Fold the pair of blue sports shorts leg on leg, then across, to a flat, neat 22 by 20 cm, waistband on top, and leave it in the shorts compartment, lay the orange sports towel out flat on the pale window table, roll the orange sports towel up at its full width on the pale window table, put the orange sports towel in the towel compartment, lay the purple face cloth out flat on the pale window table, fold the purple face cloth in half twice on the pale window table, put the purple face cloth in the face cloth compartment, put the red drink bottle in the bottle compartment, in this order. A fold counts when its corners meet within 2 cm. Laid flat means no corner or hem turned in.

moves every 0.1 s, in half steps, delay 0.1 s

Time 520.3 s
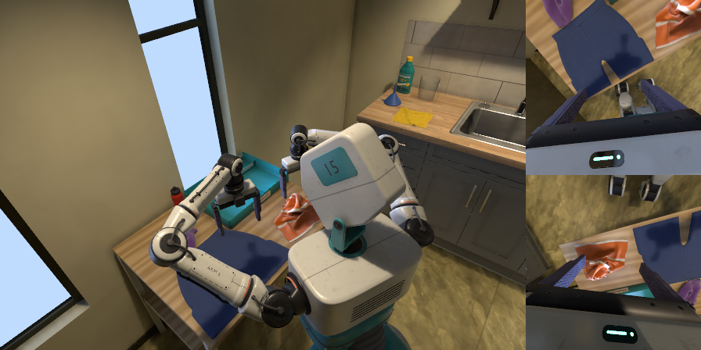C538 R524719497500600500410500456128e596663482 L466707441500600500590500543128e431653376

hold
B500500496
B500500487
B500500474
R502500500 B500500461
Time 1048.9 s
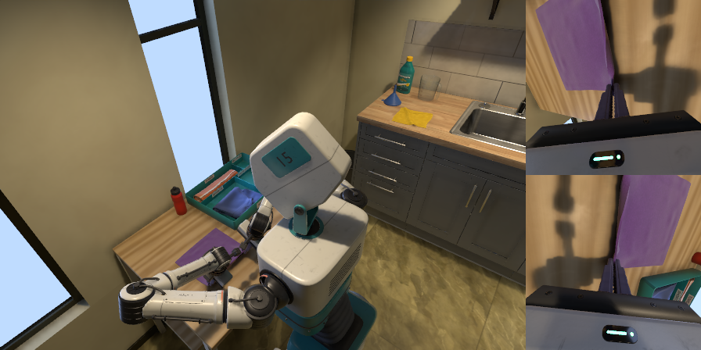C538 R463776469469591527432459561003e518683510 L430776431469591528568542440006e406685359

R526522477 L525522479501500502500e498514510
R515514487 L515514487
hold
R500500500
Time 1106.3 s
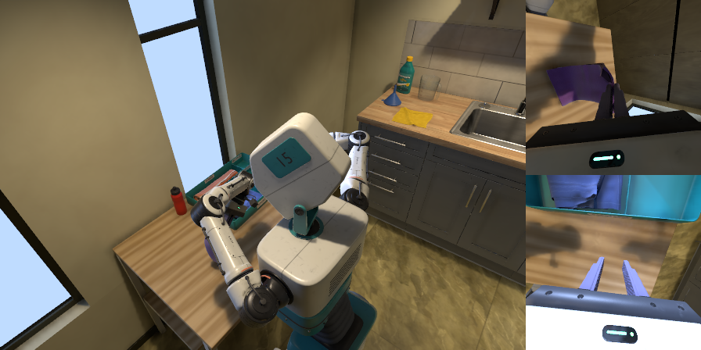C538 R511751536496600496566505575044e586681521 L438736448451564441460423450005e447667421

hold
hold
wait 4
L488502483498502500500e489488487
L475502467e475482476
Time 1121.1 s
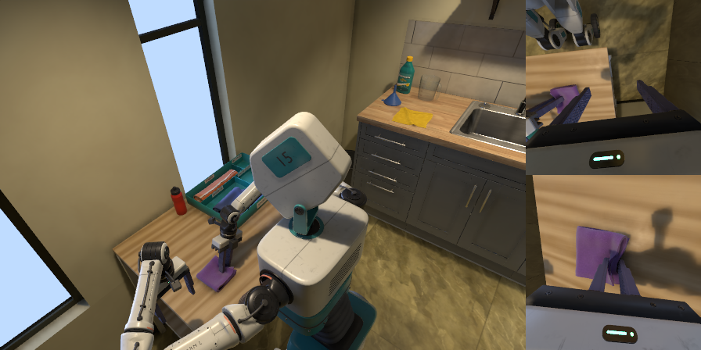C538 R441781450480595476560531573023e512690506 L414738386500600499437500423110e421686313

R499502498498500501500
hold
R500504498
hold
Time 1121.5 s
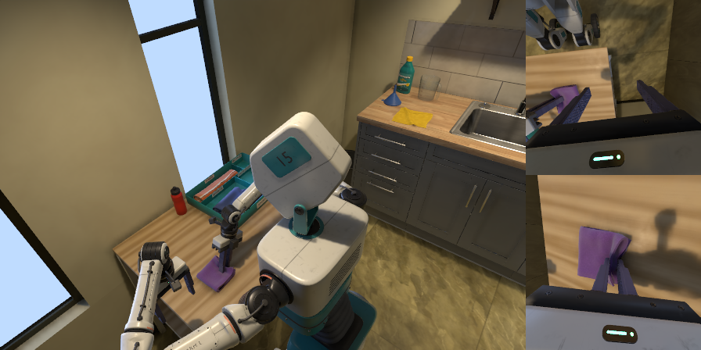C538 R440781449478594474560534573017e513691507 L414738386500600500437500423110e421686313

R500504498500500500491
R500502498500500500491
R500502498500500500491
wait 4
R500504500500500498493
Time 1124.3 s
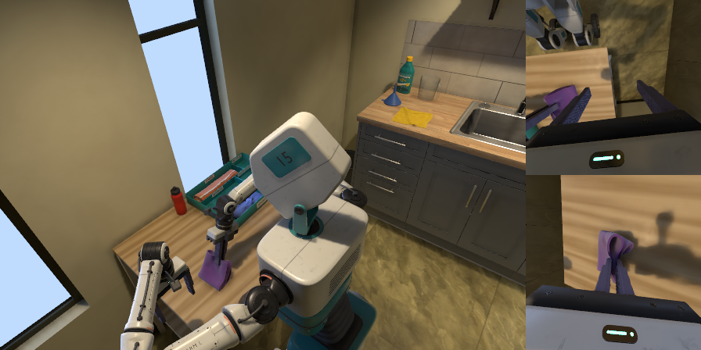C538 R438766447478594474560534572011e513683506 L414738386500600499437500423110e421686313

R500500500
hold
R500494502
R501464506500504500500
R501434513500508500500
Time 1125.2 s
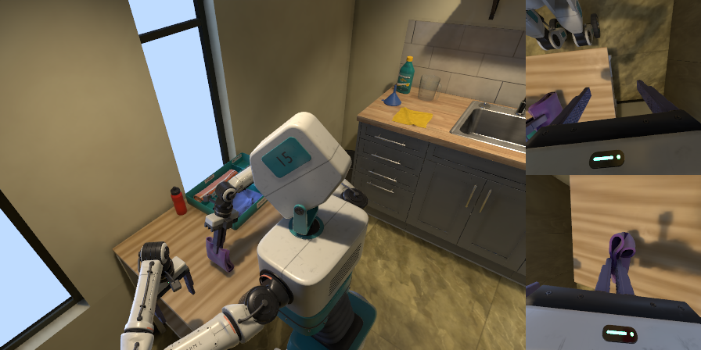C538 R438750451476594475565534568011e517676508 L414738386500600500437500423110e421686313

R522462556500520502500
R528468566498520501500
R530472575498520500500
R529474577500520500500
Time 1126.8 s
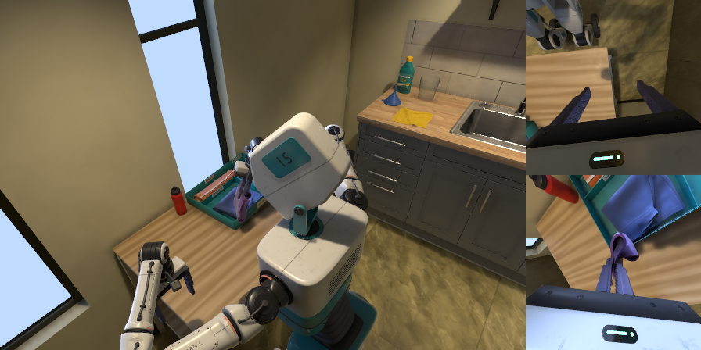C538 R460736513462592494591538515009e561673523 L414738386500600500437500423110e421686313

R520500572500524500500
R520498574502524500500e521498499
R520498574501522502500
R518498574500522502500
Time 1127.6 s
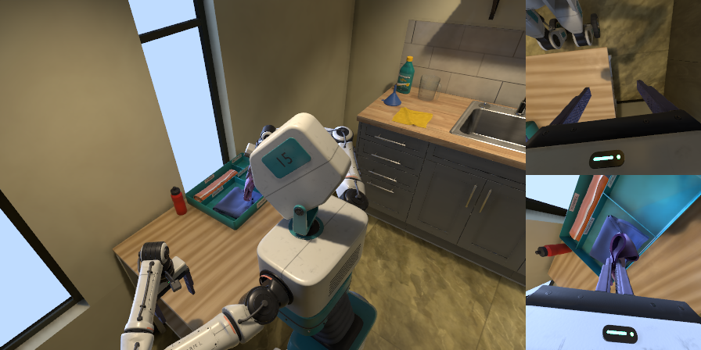C538 R469736546460591507590541483009e569676523 L414738386500600500437500423110e420686313

R512502581500520500500
R512504583501520502500
R513506585503520503500
R513508587501520502500e477502501
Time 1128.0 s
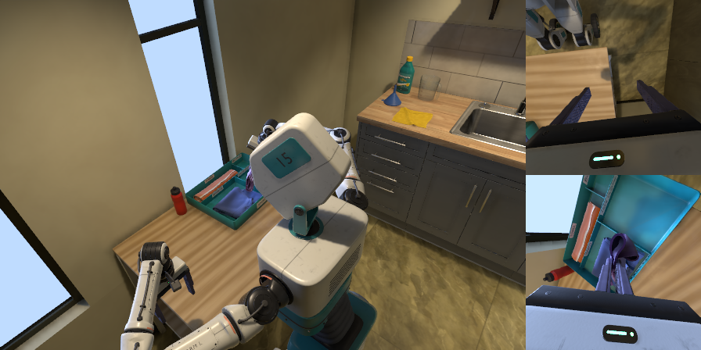C538 R472736564461591513586541470009e567678524 L414738386500600500437500423110e420686313

R509508586501520502500
R508510582502520500500
R505514575502520500500
R503516568504520501500
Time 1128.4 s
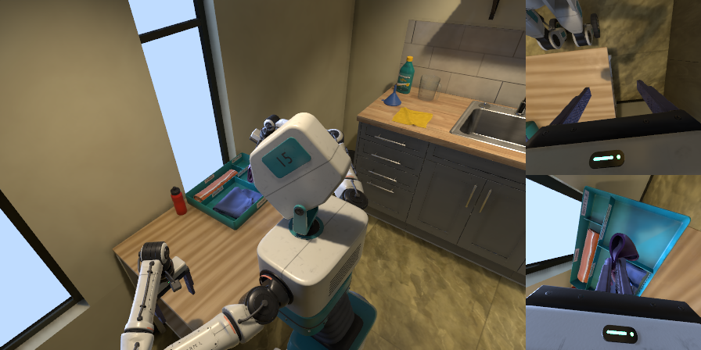C538 R475738583462591519580542458009e559679524 L414738386500600499437500423110e420686313

R498520555503518503500
R494526544501516502500
R492548535502514500500
R492564527502512500500
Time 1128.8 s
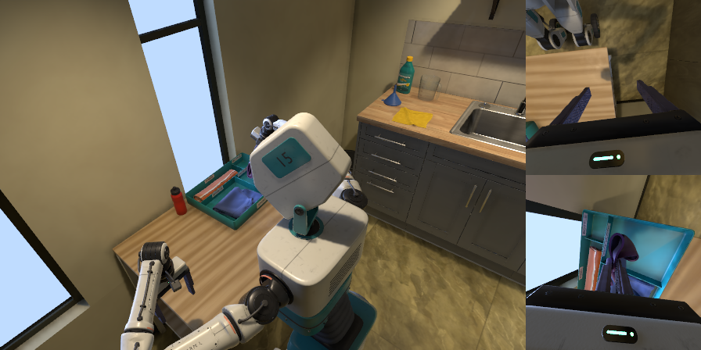C538 R475742594464590524575544449009e550683524 L414738386500600499437500423110e420686313

R494544515
R499514504
R500500500500502500500
R500500500
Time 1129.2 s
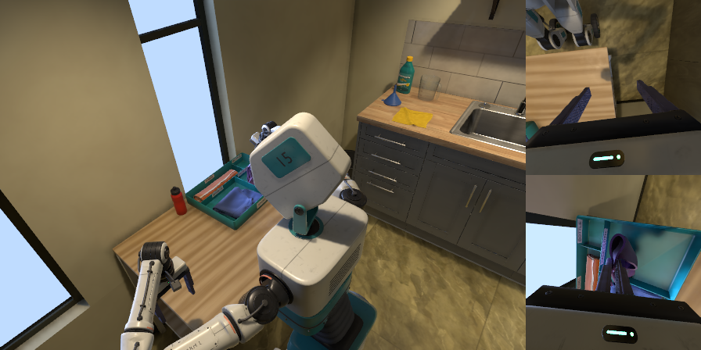C538 R473752599465590527571544445009e545688523 L414738386500600499437500423110e420686313

hold
hold
hold
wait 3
R504480501
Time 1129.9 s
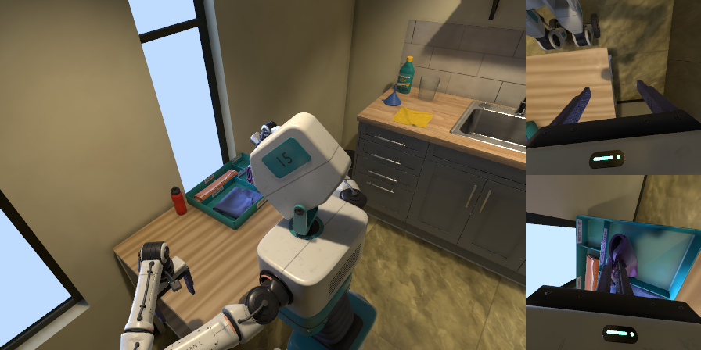C538 R473752599465590527571544445009e545688523 L414738386500600499437500423110e420686313

R506460499
R511454496
R513458497498500500500
R513464495
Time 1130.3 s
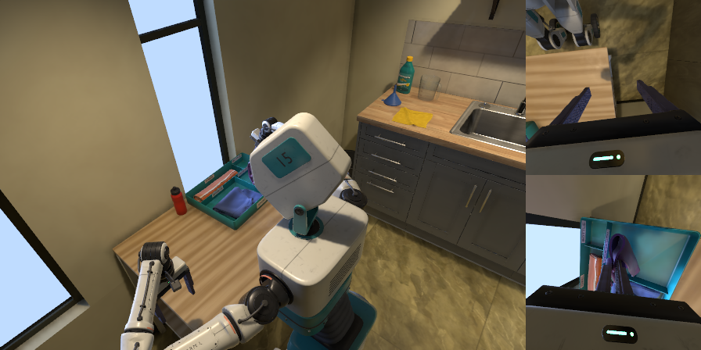C538 R475745599466590527571544445009e547685523 L414738386500600500437500423110e420686313

R514468493
R517470490
R522472485
R525474481
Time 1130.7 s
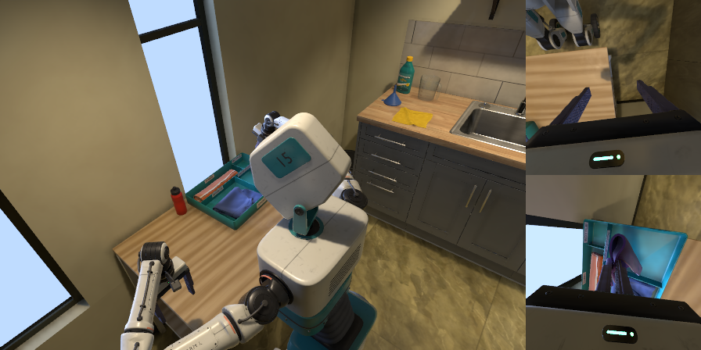C538 R478738597466590527571544445009e552681524 L414738386500600499437500423110e420686313

R528476478
R531480472
R529484472
R519490482
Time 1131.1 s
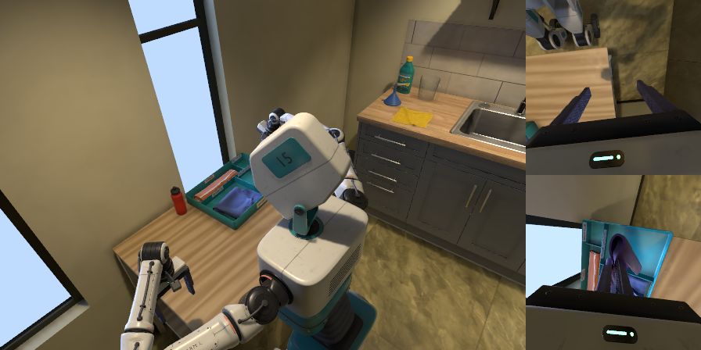C538 R484732592466590527571544445009e563678524 L414738386500600500437500423110e420686313

hold
hold
hold
hold
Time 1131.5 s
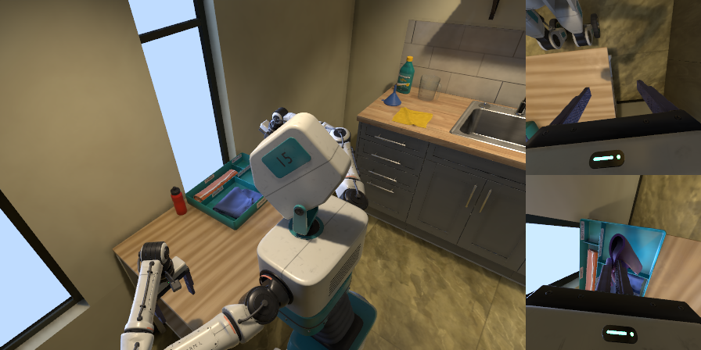C538 R487731590466590527571543445009e567677524 L414738386500600499437500423110e420686313

hold
hold
hold
hold
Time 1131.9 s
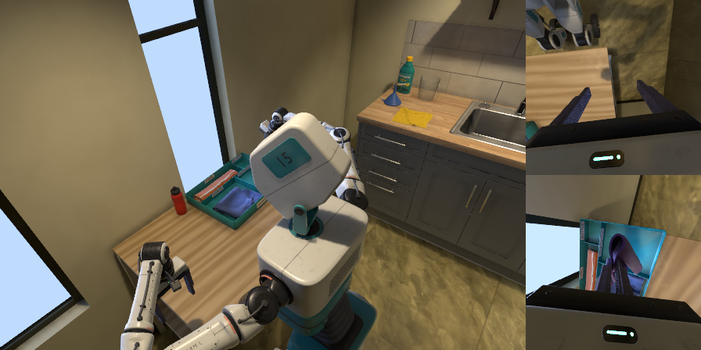C538 R487731590466590527571543445009e567677524 L414738386500600499437500423110e420686313

hold
hold
hold
hold
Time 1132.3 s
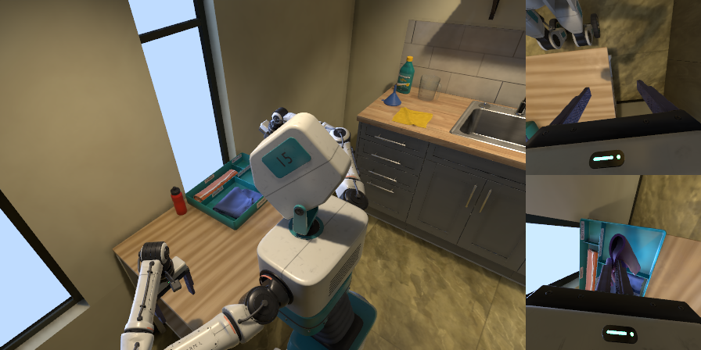C538 R487731590466590527571543445009e567677524 L414738386500600500437500423110e420686313

hold
hold
hold
hold
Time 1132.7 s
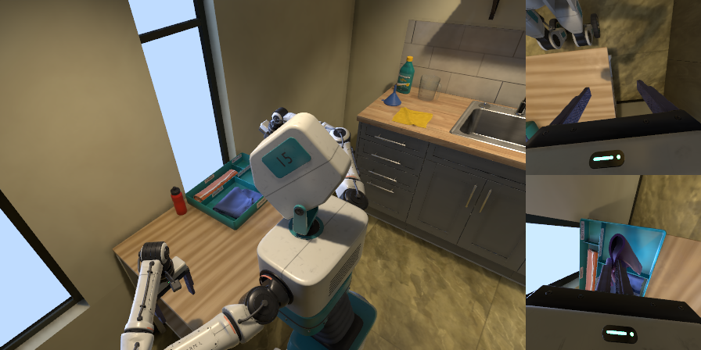C538 R487731590466590527571543445009e567677524 L414738386500600499437500423110e420686313

hold
hold
hold
hold
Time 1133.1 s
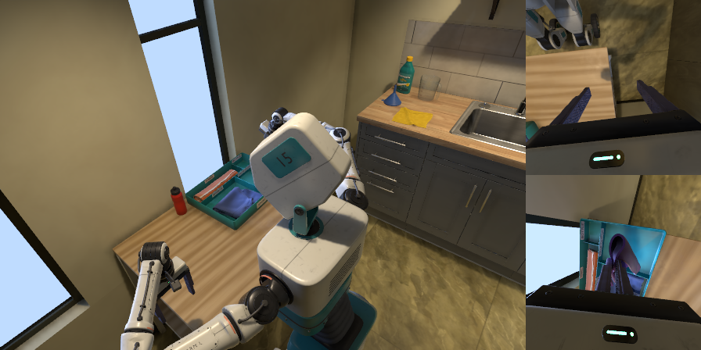C538 R487731590466590527571543445009e567677524 L414738386500600499437500423110e420686313

hold
hold
hold
hold
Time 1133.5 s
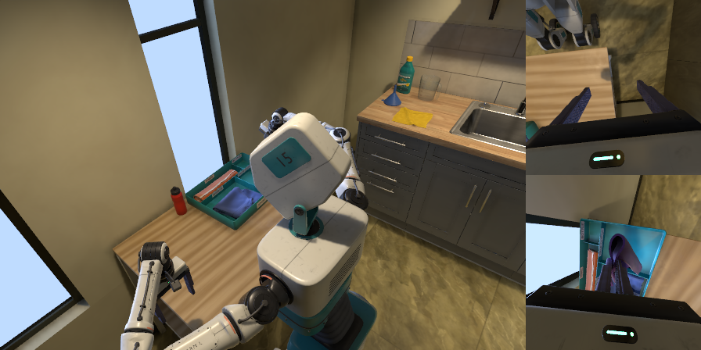C538 R487731590466590527571543445009e567677524 L414738386500600499437500423110e420686313

hold
hold
R498502500
R492510500
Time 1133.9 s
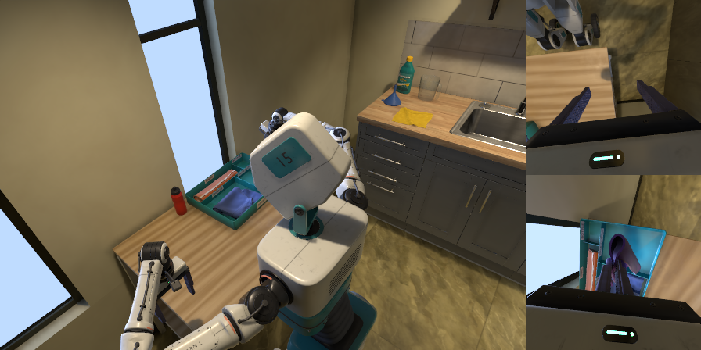C538 R487731590466590527571543445009e567677524 L414738386500600499437500423110e420686313

R485520503500502500500
R481524502
R481524504
R483524504
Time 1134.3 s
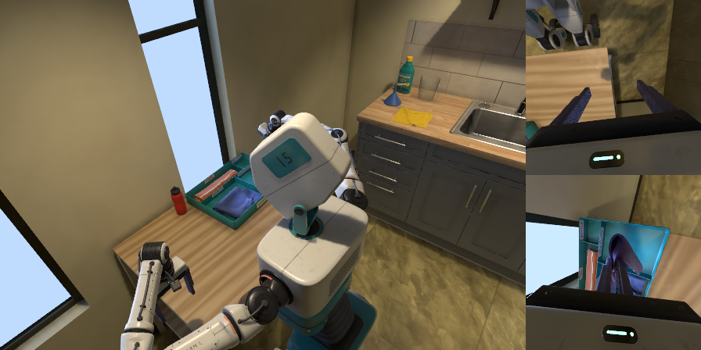C538 R484735590466590527571543444009e564678524 L414738386500600499437500423110e420686313

R485524505
R486524507501502502500
R486524507
R486524507501500502500
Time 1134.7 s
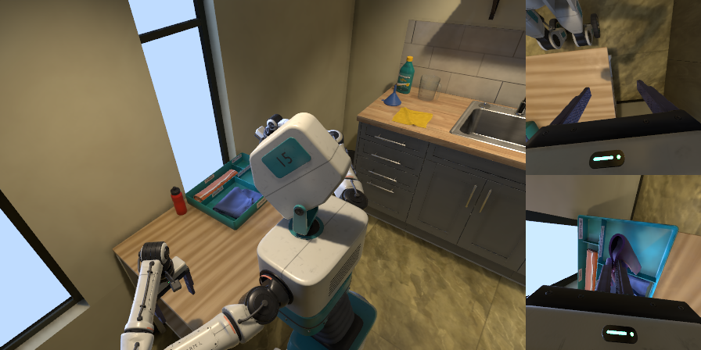C538 R480740591466590527570544444009e561681525 L414738386500600500437500423110e420686313

R486526509501500502500
R489524512
R489522514501502502500
R488520516503502503500
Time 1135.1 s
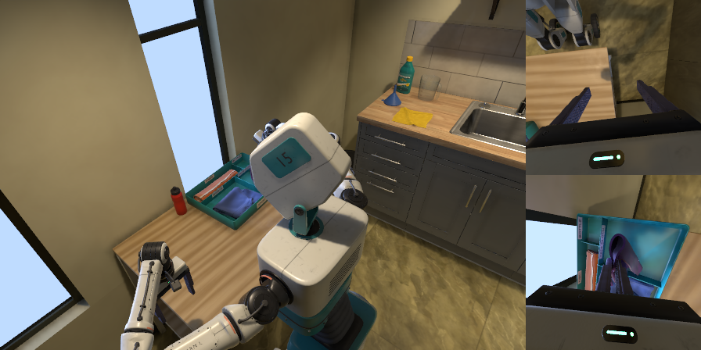C538 R477746593465589528570545445009e557684525 L414738386500600499437500423110e420686313

R487522520503500503500
R487520520503500505500
R488520518
R490520518
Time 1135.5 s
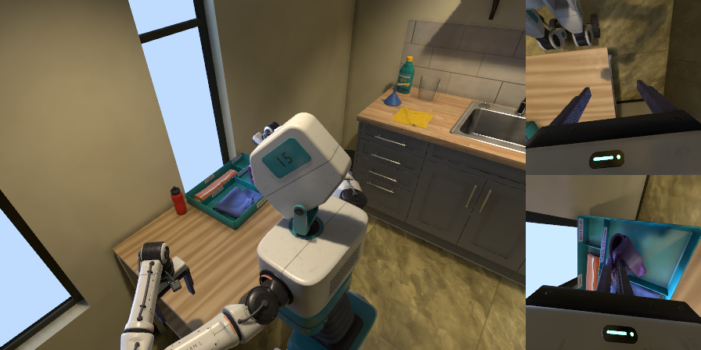C538 R474751597462588529569548445009e553687525 L414738386500600499437500423110e421686313

R488522518503500503500
R488524516
R491522514
R494514509501502502500
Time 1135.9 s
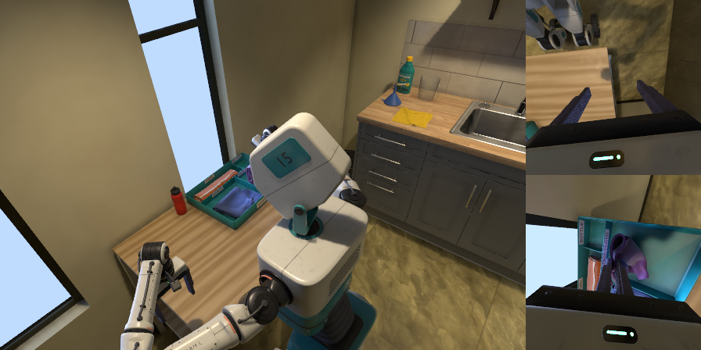C538 R472756601461587531568549446009e548691524 L414738386500600499437500423110e420686313

hold
hold
hold
hold
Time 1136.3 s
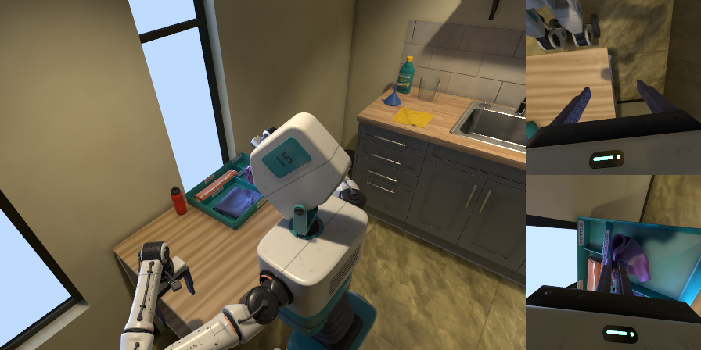C538 R471757602461586531568550446009e546692524 L414738386500600500437500423110e420686313

hold
R511460496499500498500 L501498502500490500494
R521422490497498495500 L503498507502480500488
R522416483495498495500 L503496507502476500500
R520430478e520454501 L504496509500474500483
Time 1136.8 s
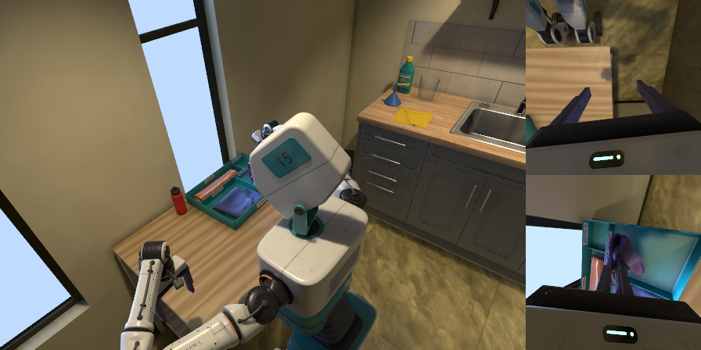C538 R474747601462588530569548446009e548688524 L415738387500600500445500417110e420686314

R518440475497500497500e525456498 L506496512500470500500e494484509
R517444469497500495500 L507496514500468500495
R518448465497500497500 L509496514500470500500
R518454465497502497500 L509498514500470500495
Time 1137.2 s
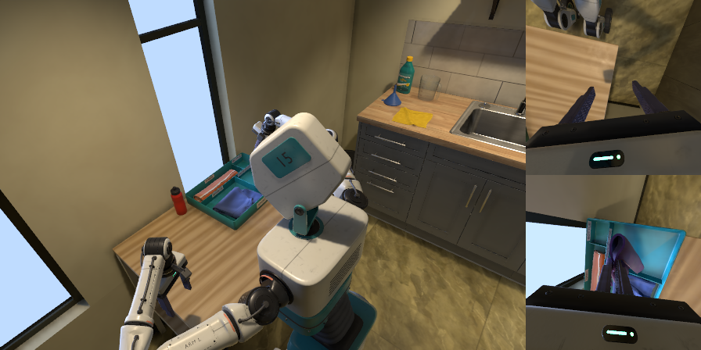C538 R478733594465589528571545445009e555678524 L416737390500600500465500406089e419684316

R519456461495500497500 L508494518500470500500
R522462460495500495500 L510494519500470498496
R522470458 L512496519502470499500
R521474454497500497500 L512498519503470497497
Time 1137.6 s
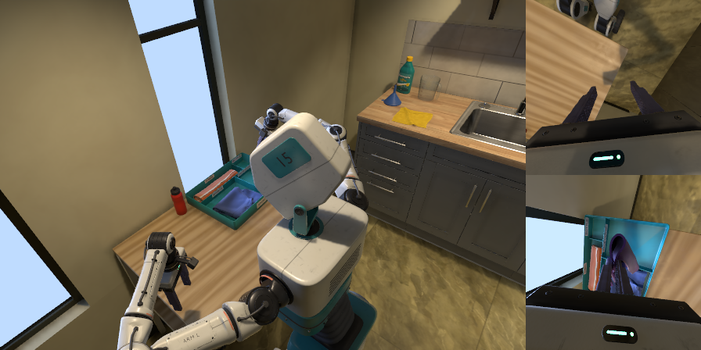C538 R482724586467591526571542444009e562673523 L418736394500600500488500401080e418681319

R518478447495500495500 L512498519504474491500
R514482440495500495500 L510498521508478485497
R508484430495500495500 L511498523510478484500
R503484423495500495500 L513498524512478484497
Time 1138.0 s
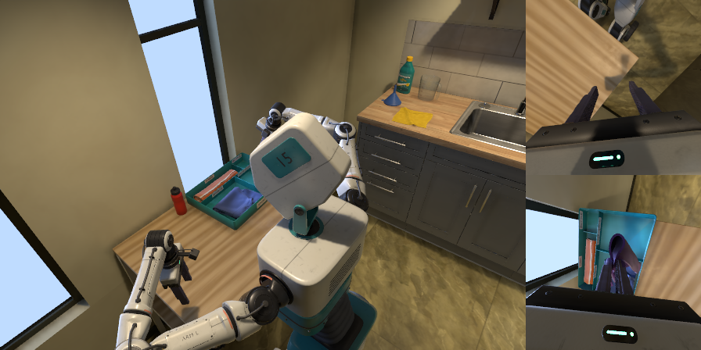C538 R486719573470592524573539443009e571670521 L421735398508600505508504400074e417681321

R497484415495500495500 L513498524512478484500
R495486408495500495500 L513498525510478482497
R490488403495500495500 L515498526510478482500
R486488400493500496500e496476491 L515500526510478484500
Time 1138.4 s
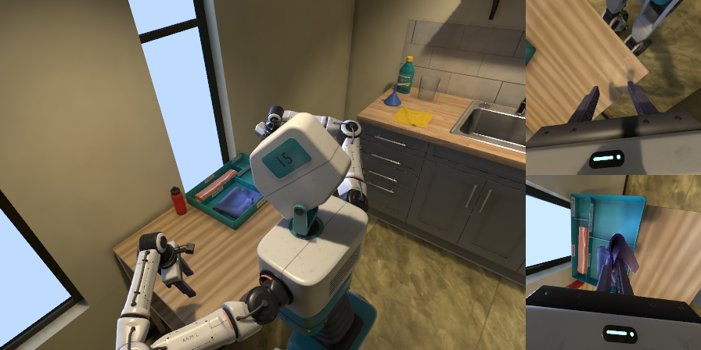C538 R485716554473593523574536442009e575668520 L424735404519597515526510404068e417682320

R482488399493500496500 L515500526510478484500
R482490399495500495500 L516498528510478482495
R480494401495500495500 L516498530512478482500
R479496403495500495500 L516498528512478482497
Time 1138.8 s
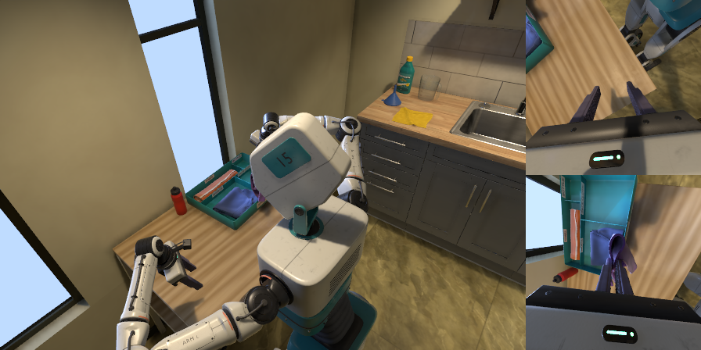C538 R482714532475595520574532441009e573662518 L427735410528592527544512411063e417684319

R480498407495498495500 L516498528510478482500
R480498411495498495500e464470486 L516498528510480482496
R479500415495500497500 L518498531511484478500
R478500417495500497500 L518498531514486476496
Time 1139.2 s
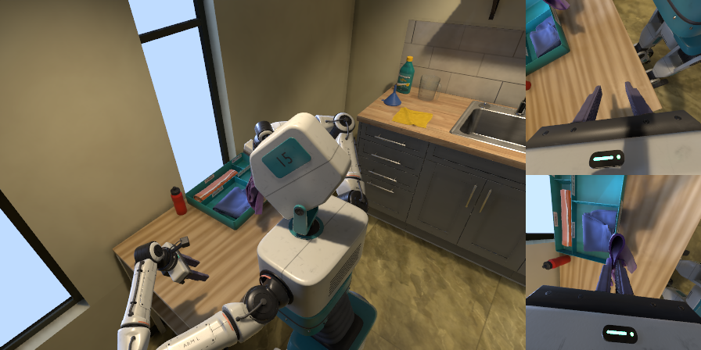C538 R477713512479596517576528441009e566656516 L431734417535585539559512420056e418686317

R476500418495500497500 L518498531514488475500
R474500418497500495500 L519496531514490475497e503502497
R469500419497500495500 L519496533512488474500
R468498419495500497500 L519496535512488474496
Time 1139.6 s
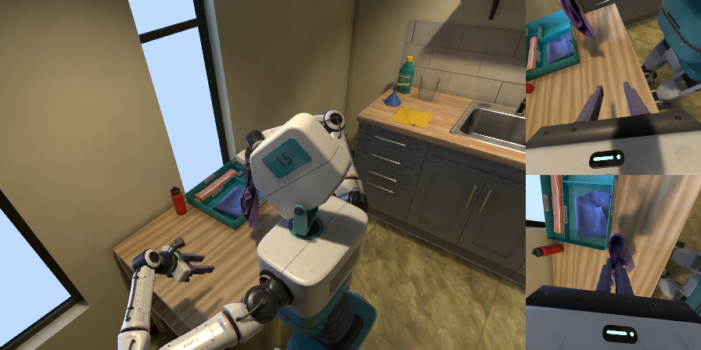C538 R471713493481597516576524440009e555651511 L435734424547573551568507427049e419688316

R467500421495500497500 L519498535514488475500
R468500427e446478467 L518498531514488476500
R480500454e466486478 L512498519508492485500
R493500484498500500500e489496493
